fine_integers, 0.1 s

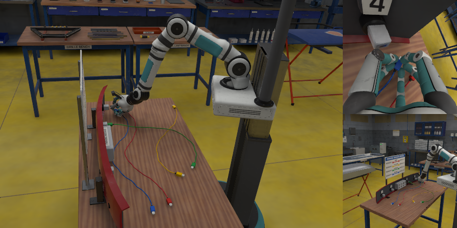R 703 -79 37, 65 -40 -64, -66 -71 -23, 21, tips 0 -19 143, 15 -5 141, 9 12 141, -9 19 143, -17 -9 143. Base. Camera 311 1441 910, 4 -87 -50, -99 -8 7
70306,-7906,3666,25093,-11494,12770,2058,0,-1893,14252,1455,-494,14133,905,1244,14127,-892,1852,14303,-1711,-927,14292,0,0,0

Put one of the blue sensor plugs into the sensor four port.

70279,-7904,5359,25087,-11495,12767,1610,0,-1849,14245,1373,-480,14098,846,1165,14135,-892,1227,14079,-1349,-418,14068,-3,1,0
